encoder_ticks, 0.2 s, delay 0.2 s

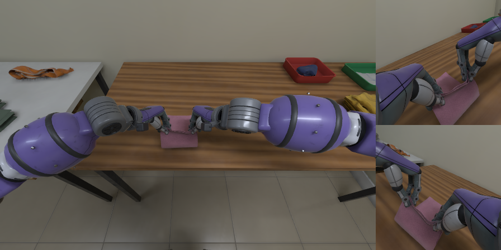R joints 93 45 -88 120 35 -52 76, 475 -18 90, -3 32 -95, 95 30 7, 0, tips 13 42 125, 22 51 126, 2 50 127, -12 43 119. L joints 63 49 -51 122 42 -59 49, 475 77 90, -3 -33 -94, -95 29 -7, 0, tips 16 -42 126, 21 -55 126, 4 -53 128, -11 -41 118. Torso joints 413. Base. Head 0 52. Camera 168 0 507, 62 0 -78, 0 -100 0
3107,2566,1049,3415,2448,1457,2910,0,13,42,125,22,51,126,2,50,127,-12,43,119,2760,2603,1470,3432,2531,1380,2609,0,16,-42,126,21,-55,126,4,-53,128,-11,-41,118,413,0,0,2048,2048,2636

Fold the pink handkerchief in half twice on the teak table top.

3171,2497,1036,3249,2671,1463,2788,0,20,81,105,18,27,114,5,36,119,-11,42,119,2859,2524,1452,3267,2659,1306,2534,0,22,-90,96,19,-26,111,5,-33,116,-11,-42,118,413,0,0,2048,2047,2636
